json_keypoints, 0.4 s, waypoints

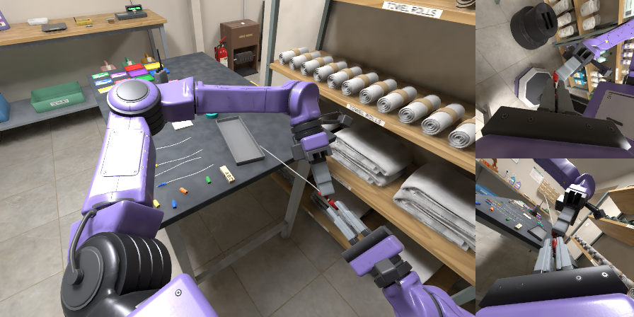R 462 138 135, 25 96 13, 61 -26 75, 11. L 473 181 159, -21 -67 -71, -59 -49 64, 8. Camera 105 62 557, 49 55 -68, 75 -66 0
{"right": {"points": [432.3, 22.3, 120.1, 452.5, 141.6, 123.8, 471.5, 133.6, 147.0]}, "left": {"points": [497.8, 262.2, 243.7, 464.7, 174.3, 167.7, 481.2, 188.2, 149.6]}}

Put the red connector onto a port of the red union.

{"right": {"points": [431.8, 22.3, 120.3, 453.5, 140.9, 125.1, 469.4, 134.4, 144.4]}, "left": {"points": [499.8, 255.4, 239.6, 466.8, 167.7, 163.4, 482.6, 181.1, 146.0]}}
